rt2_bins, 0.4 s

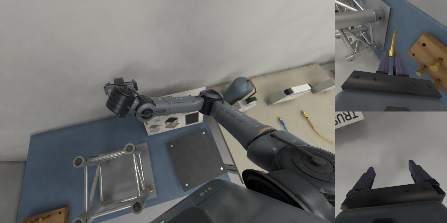R 580 2 1158, 77 -7 -63, 22 96 16, 94. L 202 643 888, 31 -71 -63, 13 69 -71, 17. Base. Camera 209 -28 1613, 32 -18 -93, -49 -87 0

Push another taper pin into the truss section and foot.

0 128 128 128 128 128 128 0 131 117 122 106 172 159 225 128 128 128
